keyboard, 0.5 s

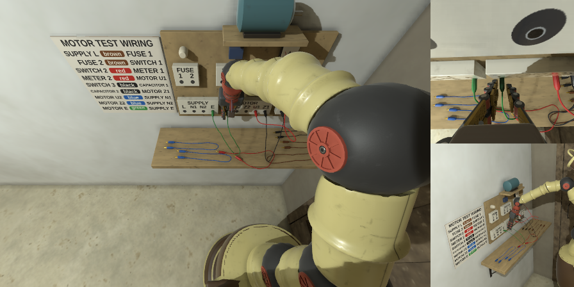R 60 558 576, -1 94 35, 100 0 1, 21. Base. Camera 742, 0 81 59, 100 0 0

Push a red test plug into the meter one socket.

> a3 r27 s40 k1 q7 l2 z4
